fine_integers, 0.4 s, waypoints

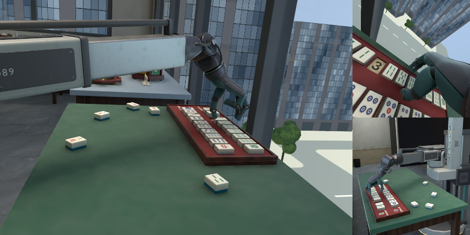R 685 538 62, -1 0 -100, 99 14 -1, 59, tips 15 9 122, 24 83 123, 6 83 123, -8 30 70, -17 30 62. Base. Camera 491 -364 306, 4 96 -28, 100 -1 9
68479,53757,6167,-20541,-23719,54,5906,1477,867,12187,2410,8273,12316,648,8273,12316,-793,2965,7026,-1728,3046,6194,0,0,0

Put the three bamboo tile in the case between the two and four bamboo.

65702,41458,7868,-25246,-18638,60,5861,1477,1067,12187,2407,8408,12310,644,8409,12313,-852,3173,7702,-1771,3282,6996,6,-6,0
